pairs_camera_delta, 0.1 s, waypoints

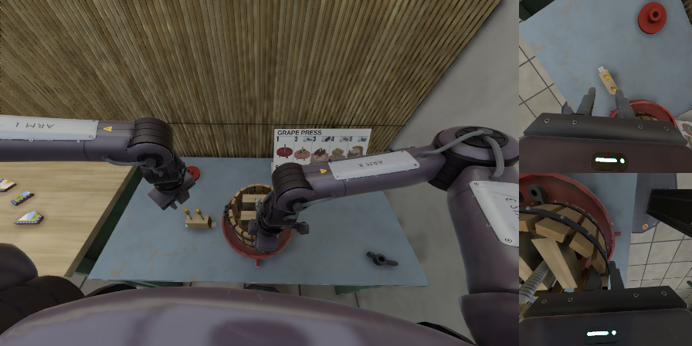R -7 206 536, -25 60 76, -1 78 -62, 13. L -257 89 558, -21 49 85, 59 -63 51, 36. Base. Camera 732, 0 -62 -78

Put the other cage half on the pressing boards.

R: position x=-1 y=+6 z=+7 rotation rx=+0.2 ry=-0.5 rz=-0.2 grip=-11 | L: position x=+0 y=+0 z=+0 rotation rx=-0.2 ry=-0.1 rz=-0.9 | base forward=+0 left=+0 turn_left=+0.0
